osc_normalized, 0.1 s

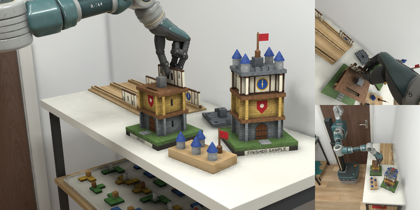R 582 -477 180, -3 -2 -100, 100 2 -3, 3, tips 15 37 124, 24 55 125, 6 54 125, -10 43 56, -22 42 51. Base. Camera -111 -1461 438, 53 80 -28, 83 -56 -4

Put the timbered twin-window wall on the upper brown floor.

[0.000, 0.000, 0.000, 0.000, 0.000, 0.000, 1.00, -0.005, -0.028, 0.009, 0.003, 0.012, 0.005, 0.001, 0.013, 0.006, 0.000, 0.000, 0.000, 0.000, 0.000, 0.000, 0.000, 0.000, 0.000]
